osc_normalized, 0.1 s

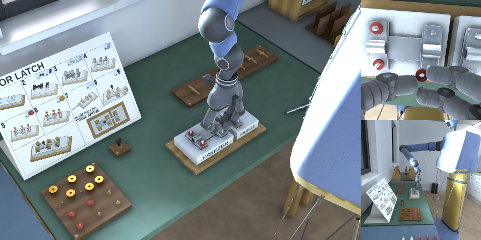R 447 -152 90, 0 1 -100, -33 -94 -1, 3, tips 0 -15 159, 15 16 161, -15 5 158. Base. Camera 49 766 1111, 36 -61 -71, -86 -52 1

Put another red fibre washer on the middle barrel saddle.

[-0.001, -0.016, -0.024, 0.000, 0.000, 0.000, 1.00, 0.000, 0.000, 0.000, 0.000, 0.000, 0.000, 0.000, 0.000, 0.000, 0.000, 0.000, 0.000]
